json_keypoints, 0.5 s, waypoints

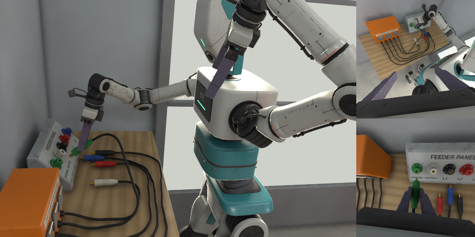R 570 -122 171, 27 8 -96, -11 -99 -11, 26. L 197 240 551, 19 -39 -90, -37 -88 30, 128. Base. Camera 464 995 751, -21 -90 -38, -98 20 8
{"right": {"points": [537.7, -131.0, 286.1, 572.9, -99.0, 173.5, 567.7, -144.3, 168.4]}, "left": {"points": [174.4, 287.1, 659.2, 169.3, 175.2, 573.6, 224.6, 304.9, 528.7]}, "base": [0.0, 0.0, 0.000]}

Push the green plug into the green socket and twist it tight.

{"right": {"points": [584.2, -132.3, 285.0, 604.8, -109.6, 168.6, 601.9, -129.5, 165.9]}, "left": {"points": [174.1, 286.9, 659.3, 168.9, 174.9, 573.8, 224.2, 304.6, 528.7]}}
